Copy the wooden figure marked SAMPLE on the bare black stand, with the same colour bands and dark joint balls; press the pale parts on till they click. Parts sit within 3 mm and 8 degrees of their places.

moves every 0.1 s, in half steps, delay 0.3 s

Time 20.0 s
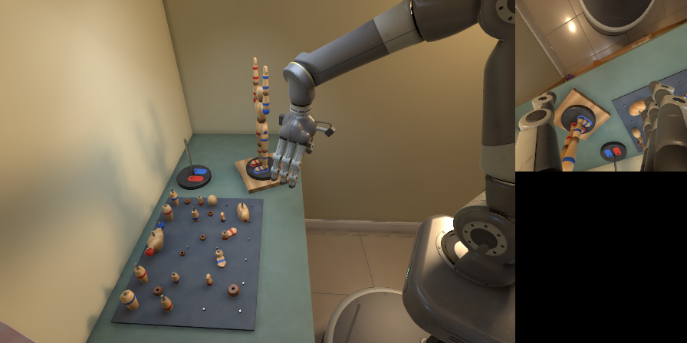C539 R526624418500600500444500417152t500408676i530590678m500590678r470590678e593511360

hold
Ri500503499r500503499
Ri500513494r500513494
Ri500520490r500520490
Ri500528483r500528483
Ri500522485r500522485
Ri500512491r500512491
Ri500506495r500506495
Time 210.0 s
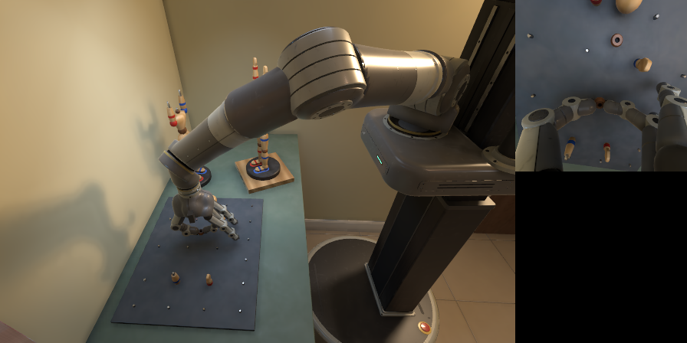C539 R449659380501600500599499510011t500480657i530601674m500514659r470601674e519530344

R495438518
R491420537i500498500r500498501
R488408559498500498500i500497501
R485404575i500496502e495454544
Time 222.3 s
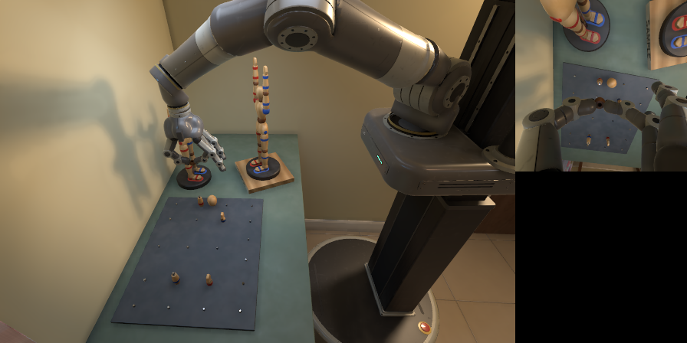C539 R441616424501600500600499505010t500480658i530594676m500514660r470595676e514509371

R471392548498498498500
R469394548500496500500
R469398546500496500500
R475420540
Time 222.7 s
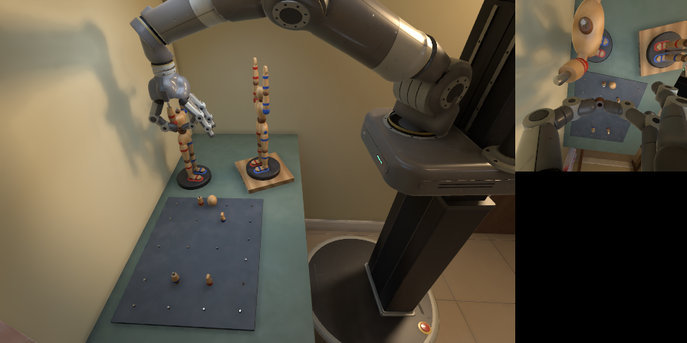C539 R434592435502600500600498507010t500480658i530594676m500514660r470595676e514505383

R480450534500498498500
R486488521
R491522509
R496534502
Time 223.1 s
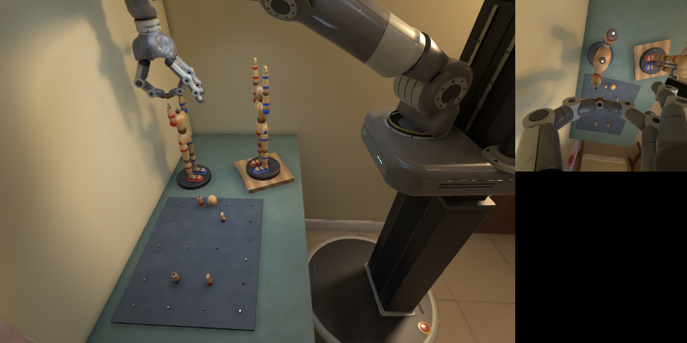C539 R428572444503600500600497509010t500480658i530594676m500514660r470595676e512506396

R500528500
R500516500
hold
hold
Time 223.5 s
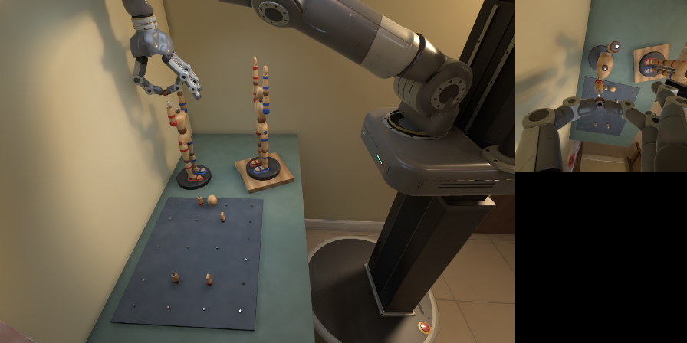C539 R427575446503600500599497510010t500480658i530594676m500514660r470595676e510509397

hold
R500502500
R500508500500500502500
R500512498
R500510498
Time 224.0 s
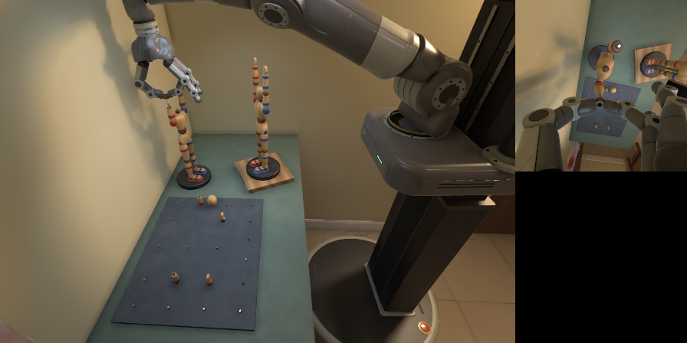C539 R427577446503600500599497510010t500480658i530594676m500514660r470595676e510509397

R500510500
R500512500
R502512500
R500510500
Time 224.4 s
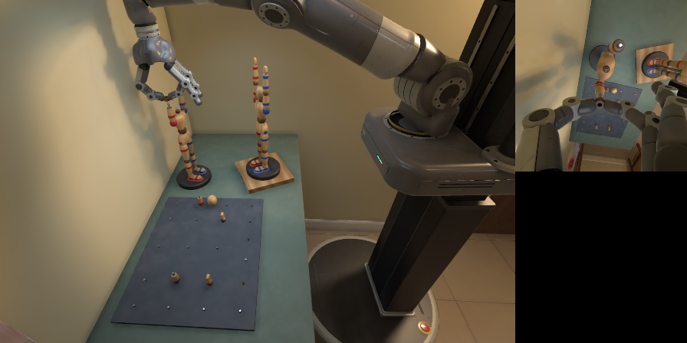C539 R427579446502600500599498510010t500480658i530594676m500514660r470595676e510509396

R500510500
R500512500
R500512500
R500510500
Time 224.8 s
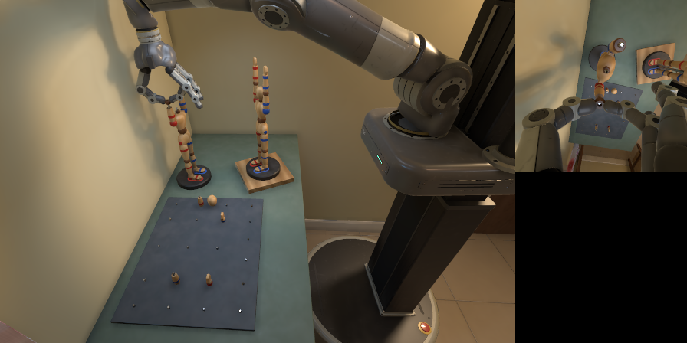C539 R427581446502600500599498510010t500480658i530594676m500514660r470595676e510509395

R500508500
hold
hold
Rm500493498
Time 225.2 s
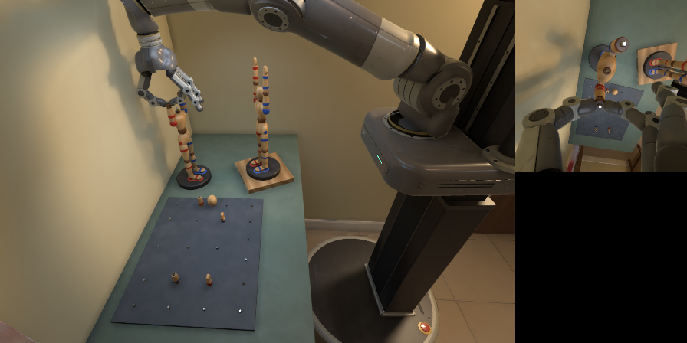C539 R427584446502600500599498510010t500480658i530594676m500514660r470595676e509510395

Rt500502499m500497499
Rt500499500m500500499
Rt500498500m500502499
Rt500497500m500503500
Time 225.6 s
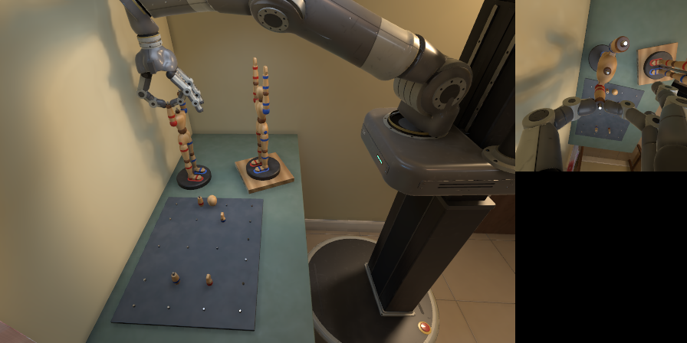C539 R427584446502600500599498510010t500480658i530594676m500514660r470595676e509510395

Rt500496500m500504500
Rt500495500i500510495m500508500r500510495
Ri500517491m500507500r500517491
Rt500498500i500517491r500520488
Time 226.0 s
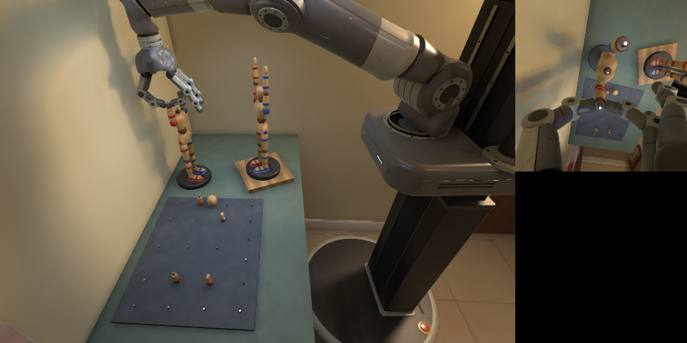C539 R427584446502600500599498510014t500478658i530594676m500516660r470595676e509510395

Ri500516490r500516489
Ri500514490r500512490
R500506496498496500500i500511491r500509493
R499516486498490500500r500506495
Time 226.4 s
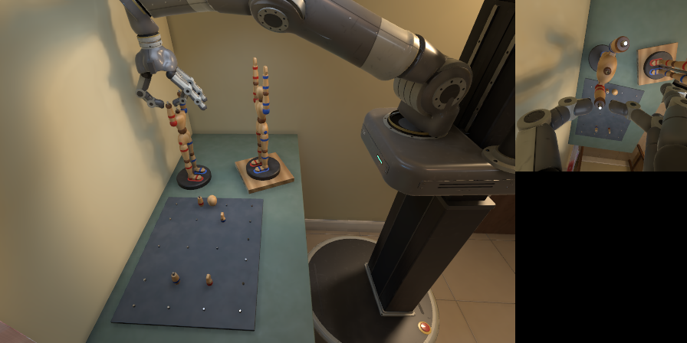C539 R427584446502600500599498510025t500474657i530611667m500523660r470613667e509510395

R500532470500482502500
R500548450500472502500i500504496e503500456
R518556439500464500500r500503497
R540558437500458502500
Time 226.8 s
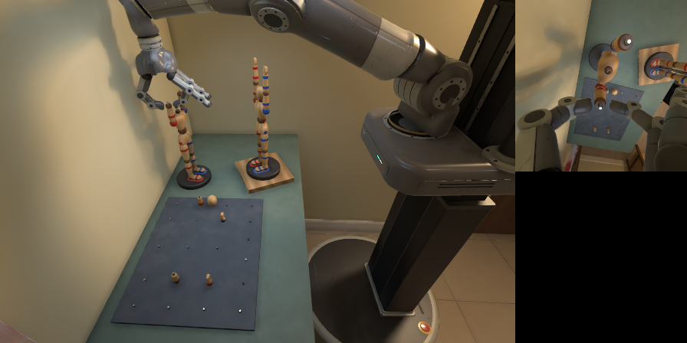C539 R427587444502600500599498515026t500474658i530621660m500523660r470624658e510510392

R556548442500458502500
R562534449500464500500
R553526460500472500500
R538518475500480500500
